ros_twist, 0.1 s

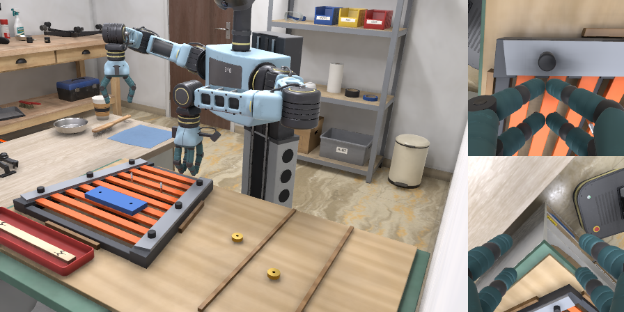R 400 -241 198, 0 0 -100, -94 34 0, 60, tips 19 -38 131, 19 38 131, -19 37 131, -19 -38 131. L 372 208 91, 1 0 -100, 79 61 0, 0, tips 19 7 129, 19 -9 130, -19 -8 129, -19 8 129. Base. Camera 914 1172 587, -54 -75 -38, -82 57 4

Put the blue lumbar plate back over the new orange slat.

right_twist: {linear: {x: 0.000, y: 0.000, z: 0.000}, angular: {x: 0.00, y: 0.00, z: 0.00}}
right_gripper: {position: 0.060}
right_thumb: {thumb_x: 0.000, thumb_y: 0.000, thumb_z: 0.000}
right_index: {index_x: 0.000, index_y: 0.000, index_z: 0.000}
right_middle: {middle_x: 0.000, middle_y: 0.000, middle_z: 0.000}
right_ring: {ring_x: 0.000, ring_y: 0.000, ring_z: 0.000}
left_twist: {linear: {x: 0.000, y: 0.000, z: 0.000}, angular: {x: 0.00, y: 0.00, z: 0.00}}
left_gripper: {position: 0.008}
left_thumb: {thumb_x: 0.000, thumb_y: 0.010, thumb_z: 0.006}
left_index: {index_x: 0.000, index_y: 0.000, index_z: 0.000}
left_middle: {middle_x: 0.000, middle_y: -0.012, middle_z: 0.002}
left_ring: {ring_x: 0.000, ring_y: 0.000, ring_z: 0.000}
cmd_vel: {linear: {x: 0.000, y: 0.000}, angular: {z: 0.00}}
